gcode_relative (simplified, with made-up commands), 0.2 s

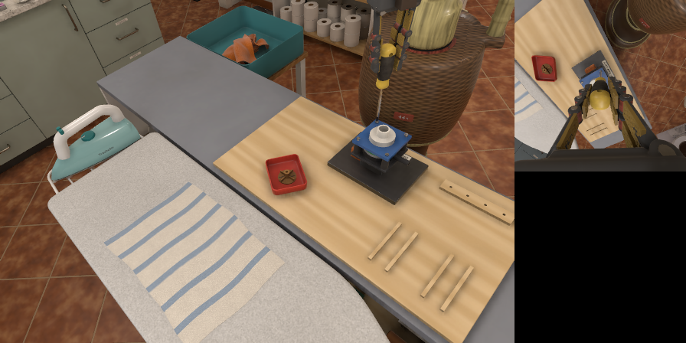R 475 -53 291, 0 1 -100, -66 75 1, 31. Camera 1192 33 747, -56 -35 -75, -41 90 -12

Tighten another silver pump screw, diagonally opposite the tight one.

G91 G1 X1.2 Y0.1 Z0.3 A0.1 B-0.3 C25.0 S21.7
